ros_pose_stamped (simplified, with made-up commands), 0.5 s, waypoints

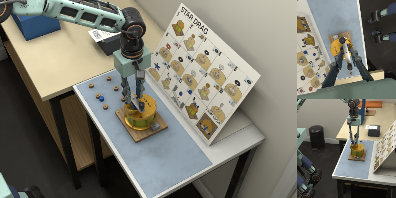R 552 -3 940, 0 0 -100, -100 6 0, 30. Base. Camera 116 -679 1857, 38 52 -76, 81 -58 1
pose: {position: {x: 0.5521, y: -0.0029, z: 0.9395}, orientation: {x: 0.687, y: -0.727, z: 0.002, w: 0.001}}
gripper: {position: 0.0297}
base: {forward: 0.0000, left: 0.0000, turn_left: 0.000}

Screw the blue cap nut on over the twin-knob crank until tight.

pose: {position: {x: 0.5415, y: 0.0454, z: 0.9769}, orientation: {x: 0.891, y: -0.453, z: 0.003, w: -0.001}}
base: {forward: 0.0000, left: -0.0001, turn_left: 0.000}
